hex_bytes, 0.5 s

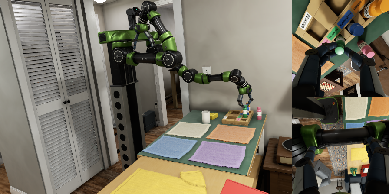R -14 -5 1493, 0 100 0, 84 0 -54, 126, tips 0 -75 146, 12 74 147, -12 74 147. L 664 499 1579, -2 100 0, 100 2 9, 14, tips 0 16 145, 12 -16 147, -12 -14 146. Base. Camera 1437, -3 22 98, 99 12 0

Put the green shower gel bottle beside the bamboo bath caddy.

8008008008008008000008008008008008008008008008007FE80988F800800800FFF800800800800800800800800800800800800
